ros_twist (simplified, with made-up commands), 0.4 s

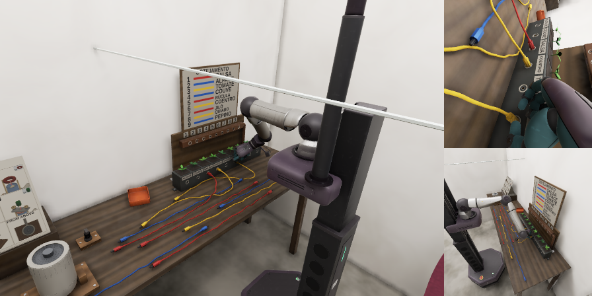R 605 -191 59, 54 -10 -84, 17 98 0, 10, tips 18 29 106, 18 65 108, 7 43 73, -10 40 65, -22 40 57. Base. Camera -372 907 834, 65 -63 -43, -69 -72 3

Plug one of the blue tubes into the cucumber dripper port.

twist: {linear: {x: -0.042, y: -0.004, z: 0.023}, angular: {x: 0.10, y: 0.18, z: -1.05}}
gripper: {position: 0.010}
thumb: {thumb_x: 0.000, thumb_y: 0.000, thumb_z: 0.000}
index: {index_x: 0.000, index_y: 0.000, index_z: 0.000}
middle: {middle_x: 0.000, middle_y: 0.000, middle_z: 0.000}
ring: {ring_x: 0.000, ring_y: 0.002, ring_z: 0.003}
little: {little_x: 0.002, little_y: 0.000, little_z: 0.003}
cmd_vel: {linear: {x: 0.000, y: 0.000}, angular: {z: 0.000}}
